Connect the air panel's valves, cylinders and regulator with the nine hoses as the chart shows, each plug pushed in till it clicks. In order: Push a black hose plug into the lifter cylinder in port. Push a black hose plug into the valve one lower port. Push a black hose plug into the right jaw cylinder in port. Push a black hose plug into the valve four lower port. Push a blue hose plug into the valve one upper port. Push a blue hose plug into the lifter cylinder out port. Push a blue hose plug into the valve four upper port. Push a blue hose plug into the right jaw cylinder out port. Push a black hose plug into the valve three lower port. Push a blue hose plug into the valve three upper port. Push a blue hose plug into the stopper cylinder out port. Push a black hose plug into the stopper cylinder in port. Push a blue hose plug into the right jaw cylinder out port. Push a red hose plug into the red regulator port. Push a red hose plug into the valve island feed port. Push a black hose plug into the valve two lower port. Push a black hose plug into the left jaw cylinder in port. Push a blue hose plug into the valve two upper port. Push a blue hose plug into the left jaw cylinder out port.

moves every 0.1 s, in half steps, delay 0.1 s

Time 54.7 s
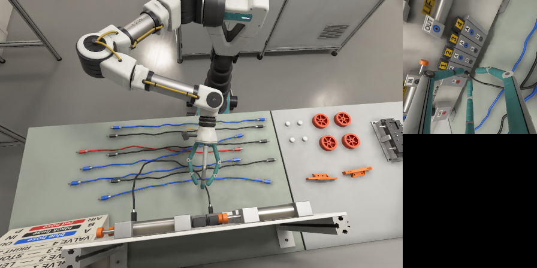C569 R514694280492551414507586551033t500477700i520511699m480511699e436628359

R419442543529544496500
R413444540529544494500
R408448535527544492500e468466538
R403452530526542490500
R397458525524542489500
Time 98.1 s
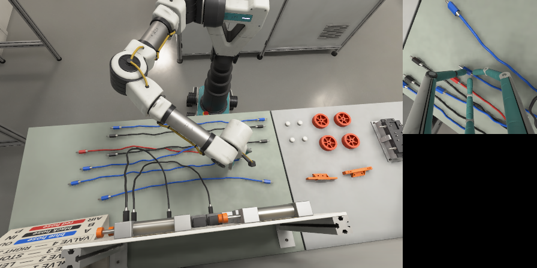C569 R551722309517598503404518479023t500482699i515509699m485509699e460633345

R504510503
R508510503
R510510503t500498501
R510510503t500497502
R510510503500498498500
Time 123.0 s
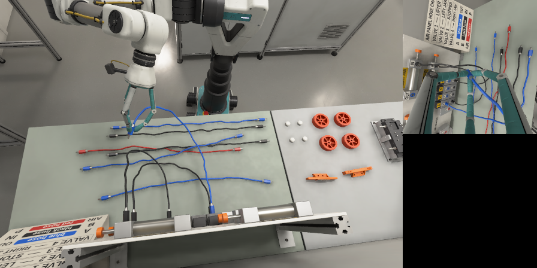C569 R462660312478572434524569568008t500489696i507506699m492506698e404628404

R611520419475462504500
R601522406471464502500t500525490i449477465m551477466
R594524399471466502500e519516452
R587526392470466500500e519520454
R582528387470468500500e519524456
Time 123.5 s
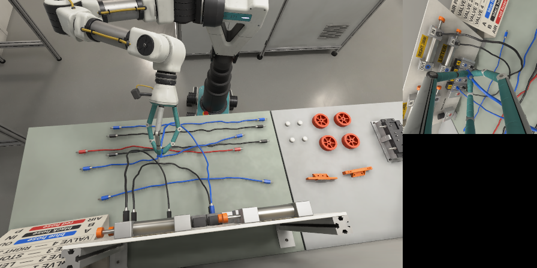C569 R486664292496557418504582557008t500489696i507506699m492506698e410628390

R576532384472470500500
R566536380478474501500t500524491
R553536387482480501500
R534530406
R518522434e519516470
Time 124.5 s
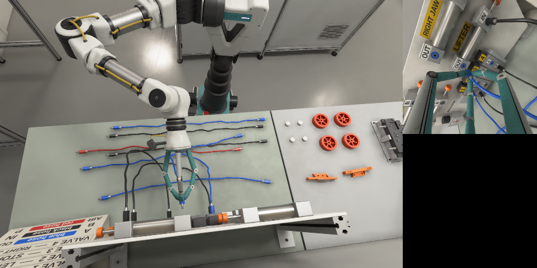C569 R500672263511544411495590543008t500489696i507505698m492506698e418634376

Rt500523492i449478466m551477466
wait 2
Ri448478464m552477465
hold
R502496500
R503496496i448479466m551478466
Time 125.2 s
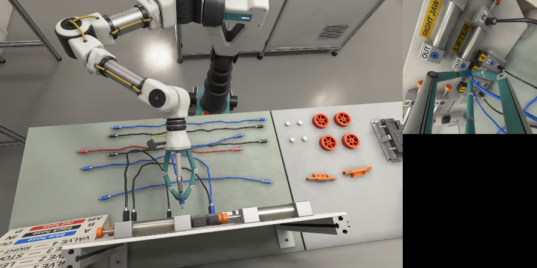C569 R500672263510544411495590543008t500488697i507505698m492506698e418634376

R503494492502502500500
R503494490
R504494488504502501500t500522492i448478465
R504496486
R504496486
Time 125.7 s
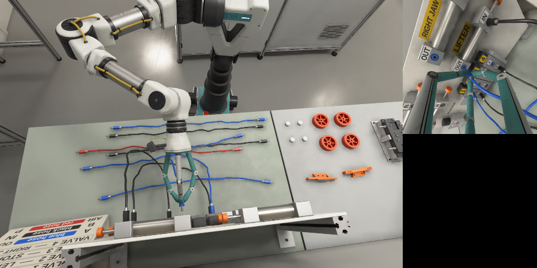C569 R500672261510545411495589545008t500488697i507506698m492506698e419633374

R504498486m552477465
R504498486
R504498486
R506496487
R504496486
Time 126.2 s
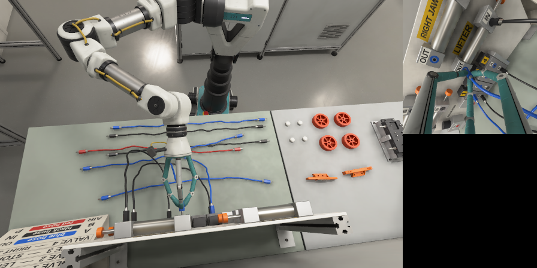C569 R501672258509545411495589545008t500488697i507506698m492506698e421633373

R504496486t500522492i448479465m551478466
R504496484
R505496482
R505496481
R503496480
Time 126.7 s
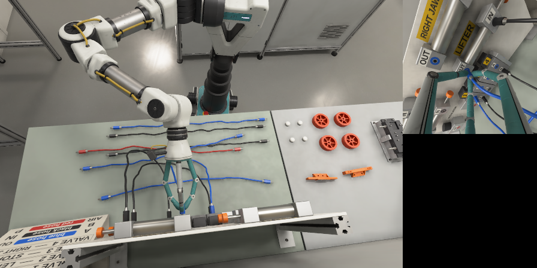C569 R501672256510546412495589546008t500490697i507507698m492507698e422633371

R504496476t500520493
R504496474
R504496472t500529485i455470469m545470470
hold
hold
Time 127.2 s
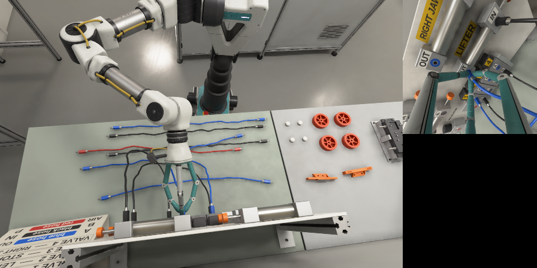C569 R501671254510546412495589546008t500493695i507508698m492508698e423633370

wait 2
R501498490
R502502498
R501502506e490500511
R501500510e486498514
R501500510i455472470m546473470
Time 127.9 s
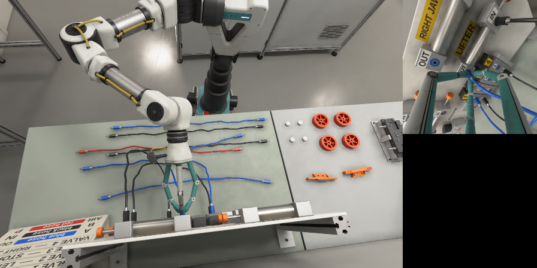C569 R501672254510546412495589546007t500491695i508506698m491507698e423634370

R501498508
hold
hold
Rt500516494i475486488m525486488
Rt500500499i500500501m501500500
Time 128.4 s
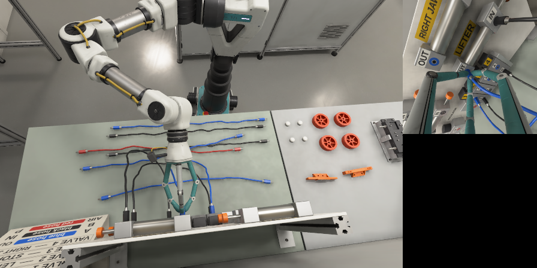C569 R501672255509545411495589545008t500490695i508505699m491506699e422633371

Rt500499500i501500500m499500500
Rt500499500i501501500m499501500
Rt500499500i501501499m499501499
Rt500498499i502501499m499501499
Rt500491502i509505500m492505500
Rt500489503
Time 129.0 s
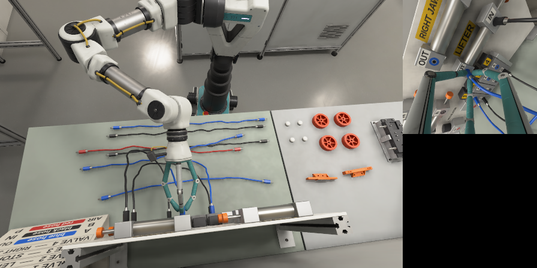C569 R501672255509545411495589545016t500485695i511507699m487508699e422633371

Rt500492504i507503501
Rt500498502
R502494514t500501501m499500500
R499488534
R493472560
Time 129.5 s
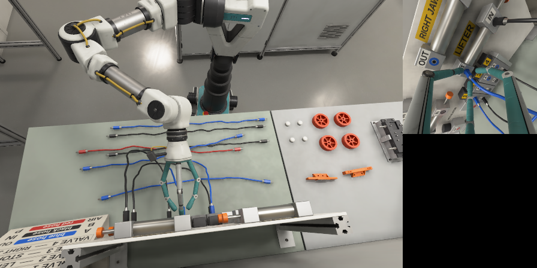C569 R501672256509546411495589545034t500477699i520511700m480512699e421633372

R488448583500502500500
R474434595506510499500e464472553
R455436596514520498500e470466550
R440448590523530497500e480462541
R431466581527536498500e485470532
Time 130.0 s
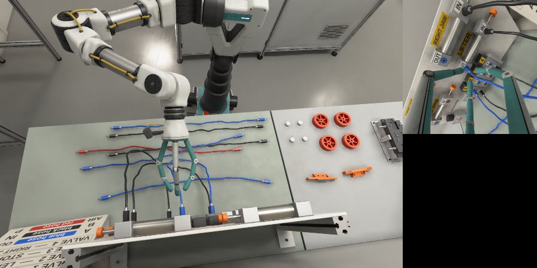C569 R495662272504549413499587549034t500477699i520511700m480512699e415628381

R427478572529538496500e490472527
R424482565529540496500
R422486561529542496500
R422490559529542496500
R421496555529542496500
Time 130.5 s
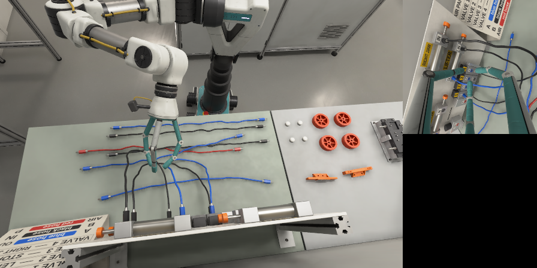C569 R478659287484564425516577562034t500477699i520511700m480512699e414623386

R419500553527542494500
R418508550526542492500
R416518546524542491500
R411530539524542489500
R406538531522544487500e484514524
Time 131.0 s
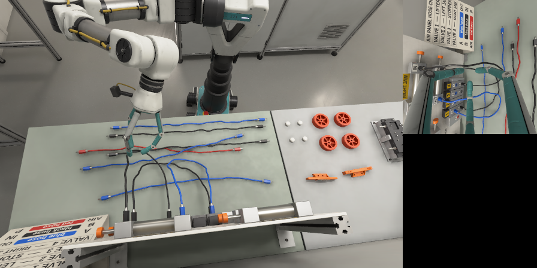C569 R460662298470577444539563567034t500477699i520511700m480512699e411624389

R404544520520544485500
R403550512520544485500
R405554502518542485500
R406558494517542482500
R409560488515542480500
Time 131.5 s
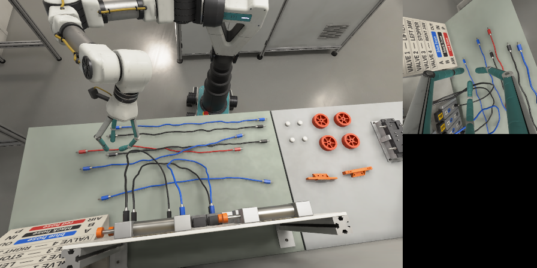C569 R441673302465587466564549559034t500477699i520511700m480512699e409628392

R413558485511542479500
R416560481511542479500
R418560480509542479500
R418562478509542479500
R418566478509542479500
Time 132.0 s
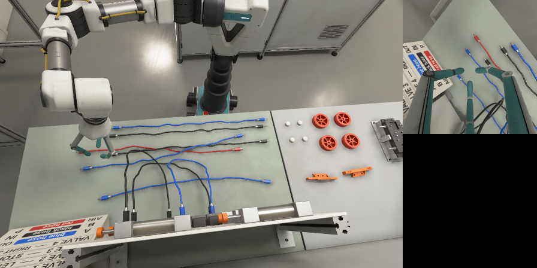C569 R423686299472595484585532541034t500477699i520511700m480512699e408633391

R420574478509542479500
R424586479509540481500e512522472
R438588483506532485500e509528479
R461578490e506524485
R482556497
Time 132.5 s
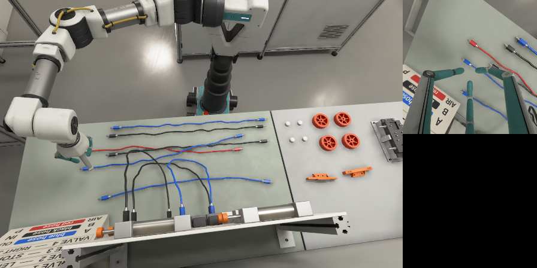C569 R409703296483598497597518518034t500477699i520511700m480512699e410637387

R494530501
hold
R502502502
hold
hold
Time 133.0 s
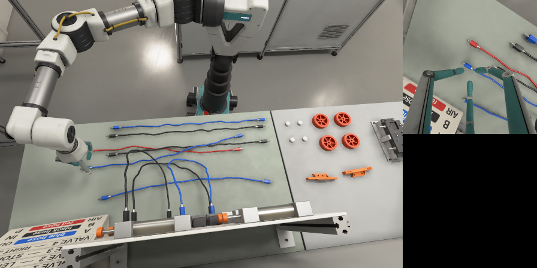C569 R407708295483599497597517516034t500477699i520511700m480512699e410639387

hold
hold
R500512502t500504500i496498500m504498500
R496526501t500510497i487493496m512493496
R492544501t500501500i498499500m501499500
R490554501t500503499i495497498m504497499
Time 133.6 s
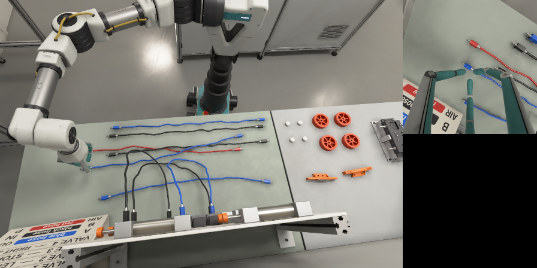C569 R406712295483599497597517516017t500484698i512507698m487507697e410640387

R494554501t500498502i505503502m496502503
R498546502m498501501
R502534502t500498501
R502524502
R502516502
